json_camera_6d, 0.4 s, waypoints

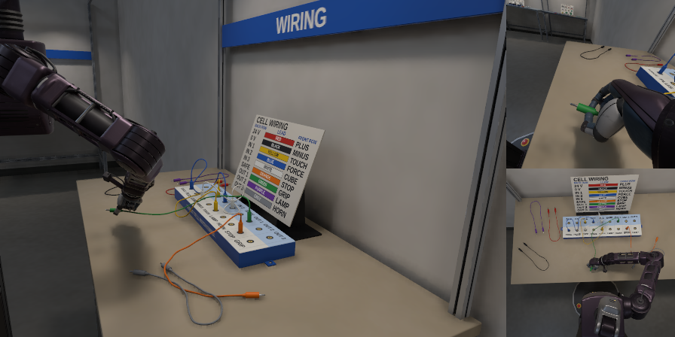R -425 140 1149, -53 82 20, -2 -25 97, 2, tips 15 30 90, 16 50 91, 6 38 52, -8 36 47, -18 35 43. Base. Camera 481, 3 -97 -25
{"arm": {"position": [-0.425, 0.140, 1.149], "rotation": [-0.845, -0.512, -0.153, -0.024, -0.250, 0.968], "gripper": 0.002, "thumb": [0.015, 0.030, 0.090], "index": [0.016, 0.050, 0.091], "middle": [0.006, 0.038, 0.052], "ring": [-0.008, 0.036, 0.047], "little": [-0.018, 0.035, 0.043]}, "base": [0.000, 0.000, 0.000]}

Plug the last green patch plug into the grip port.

{"arm": {"position": [-0.419, 0.122, 1.139], "rotation": [-0.846, -0.510, -0.158, -0.029, -0.252, 0.967], "gripper": 0.000, "thumb": [0.016, 0.037, 0.086], "index": [0.016, 0.042, 0.087], "middle": [0.006, 0.038, 0.053], "ring": [-0.009, 0.036, 0.047], "little": [-0.018, 0.035, 0.043]}, "base": [0.000, 0.000, 0.000]}
